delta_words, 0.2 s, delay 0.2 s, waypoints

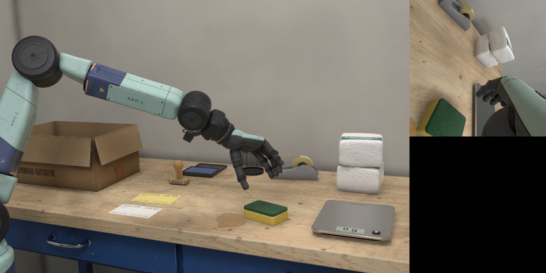R 122 335 1136, 35 89 -27, 76 -10 64, 82, tips 15 -2 124, 21 95 126, 4 96 125, -12 96 122, -28 97 106. Camera 1338, -1 19 98, 100 4 0

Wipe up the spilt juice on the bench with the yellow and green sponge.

R right 8 down 15 near 7 tipnear 5 ccw 5 tipright 1 close 1t500500500i500501500m500500500r500500500l500500500
